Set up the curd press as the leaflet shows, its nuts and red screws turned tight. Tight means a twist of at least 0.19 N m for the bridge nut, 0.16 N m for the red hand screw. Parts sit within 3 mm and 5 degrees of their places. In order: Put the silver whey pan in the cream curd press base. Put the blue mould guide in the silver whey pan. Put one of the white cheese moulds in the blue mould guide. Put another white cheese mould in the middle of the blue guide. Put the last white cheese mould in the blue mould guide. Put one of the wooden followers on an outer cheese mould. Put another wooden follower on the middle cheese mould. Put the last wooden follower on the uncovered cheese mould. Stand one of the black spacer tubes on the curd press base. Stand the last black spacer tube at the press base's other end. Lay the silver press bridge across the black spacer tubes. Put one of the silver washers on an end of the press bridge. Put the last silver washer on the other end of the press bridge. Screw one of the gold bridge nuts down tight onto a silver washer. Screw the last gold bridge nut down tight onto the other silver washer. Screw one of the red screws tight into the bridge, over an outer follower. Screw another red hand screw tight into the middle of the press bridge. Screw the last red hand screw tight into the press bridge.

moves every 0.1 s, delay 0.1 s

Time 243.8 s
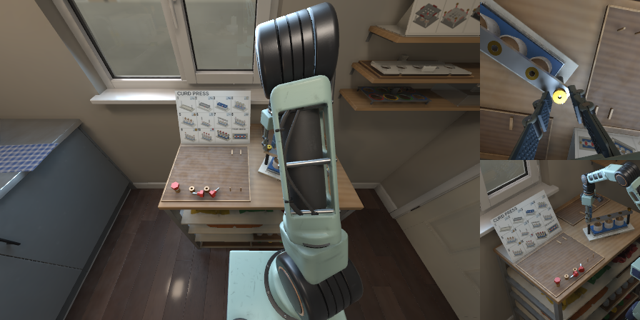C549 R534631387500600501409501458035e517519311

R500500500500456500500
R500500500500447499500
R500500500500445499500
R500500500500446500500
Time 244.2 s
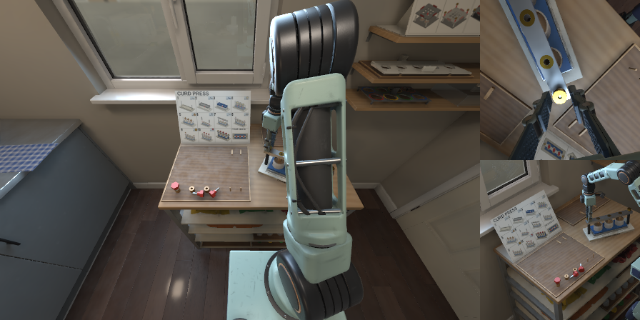C549 R534631387501600501452502412035e521518311

R500500500499446500500
R500500500499445500500
R499500500500445500500
R500500500500445500500
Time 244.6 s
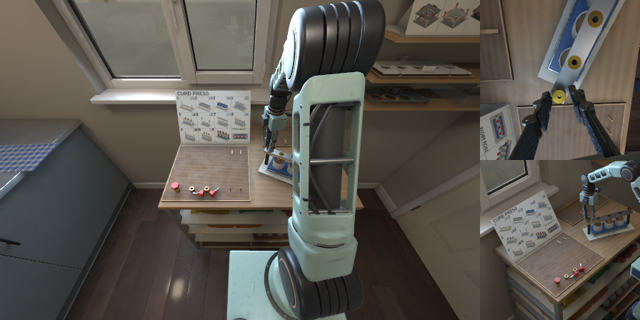C549 R534631387501600501532501405035e527517311

R500500500500446500500
R500500501500445500500
R500500500499446499500
R500500500499445499500
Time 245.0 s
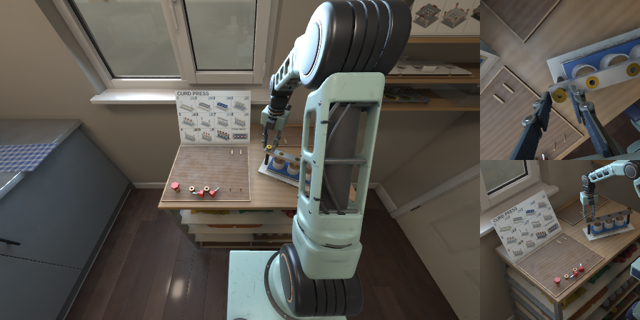C549 R534631387500600502591500459035e533516310

R500500500500445500500
R500500500500445500500
R500500500500446500500
R500500500499445499500
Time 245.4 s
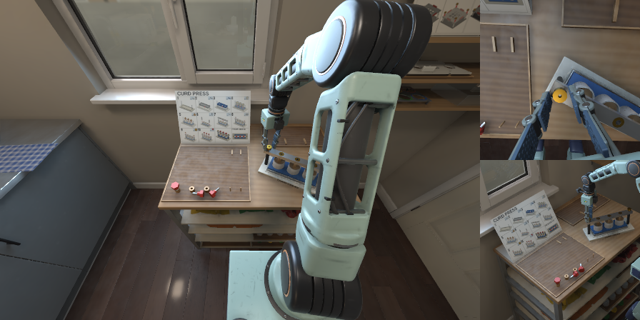C549 R534631387500600502592499539035e538516310

R500500500500445499500
R500500500500446500500
R500500500499446500500
R500500500499446499500
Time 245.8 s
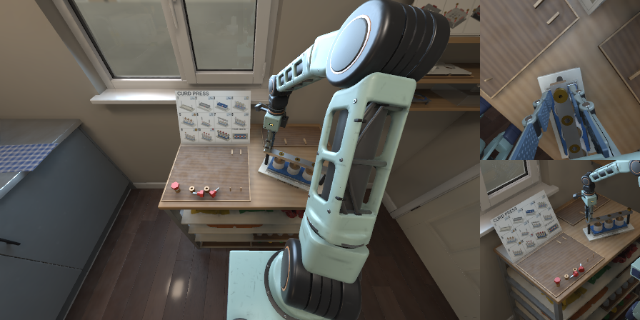C549 R535631387500600501534499594035e544517311

R500500500500445500500
R500500500500446500500
R500500500500446500500
R499500500500446499500
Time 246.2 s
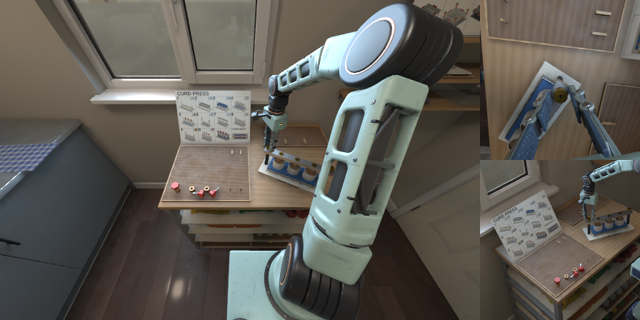C549 R534631387500600501454499589035e550519311

R500500500500450499500
R500500500500468500500
R500500501500488500500
hold
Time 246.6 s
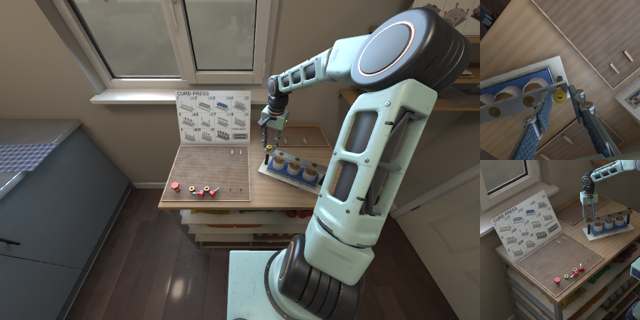C549 R534631387500600501413500549035e555520311

hold
R501500499500500500481
hold
R500500500
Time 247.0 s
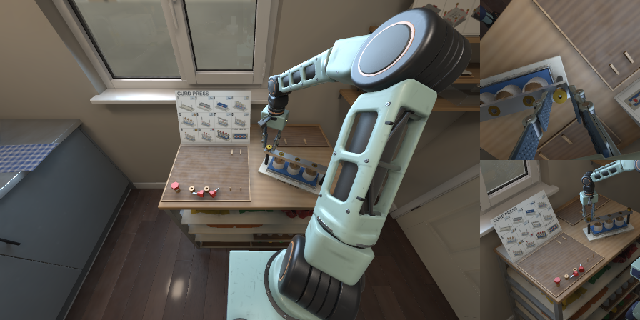C549 R535631387501600501412500548032e555520311

hold
hold
hold
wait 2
R500500500500523501500
